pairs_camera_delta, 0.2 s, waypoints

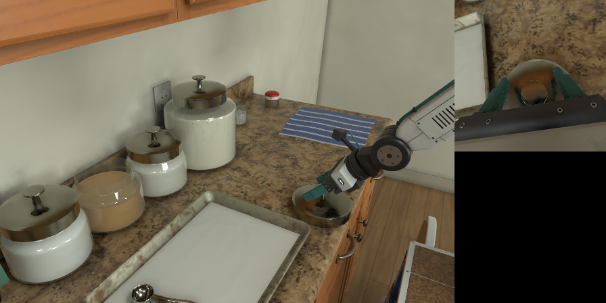R 223 92 921, -57 45 69, 56 -40 73, 80. Camera 586, -1 -88 -48

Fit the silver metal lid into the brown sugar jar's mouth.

position x=+0 y=+0 z=+0 grip=-42
